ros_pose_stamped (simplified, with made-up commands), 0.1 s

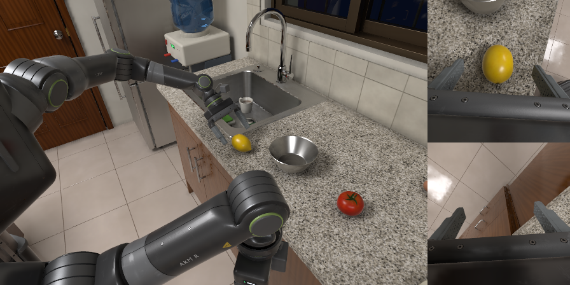R 596 67 1063, 0 0 -100, 0 100 0, 110. L 417 605 971, 63 -34 -70, -47 -88 0, 109. Camera 640 -163 1556, -30 73 -61, 95 30 -10
right_pose: {position: {x: 0.5956, y: 0.0671, z: 1.0634}, orientation: {x: -0.001, y: -1.000, z: 0.001, w: 0.001}}
right_gripper: {position: 0.1100}
left_pose: {position: {x: 0.4173, y: 0.6052, z: 0.9712}, orientation: {x: 0.893, y: -0.225, z: 0.378, w: 0.094}}
left_gripper: {position: 0.1091}

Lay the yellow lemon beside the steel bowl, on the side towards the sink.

right_pose: {position: {x: 0.5960, y: 0.0670, z: 1.0632}, orientation: {x: -0.001, y: -1.000, z: 0.000, w: 0.001}}
left_pose: {position: {x: 0.4309, y: 0.5975, z: 0.9495}, orientation: {x: 0.893, y: -0.225, z: 0.378, w: 0.093}}
left_gripper: {position: 0.0760}
